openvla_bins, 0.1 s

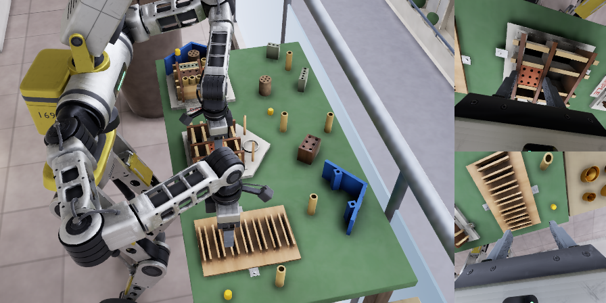R -1 169 1117, 1 67 74, 11 74 -67, 76. L -30 -21 1402, 2 67 74, -20 -72 66, 53. Base. Camera 1112, -2 -67 -74

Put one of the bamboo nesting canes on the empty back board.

128 128 128 128 128 128 176 136 120 127 128 128 128 116 128 128 128
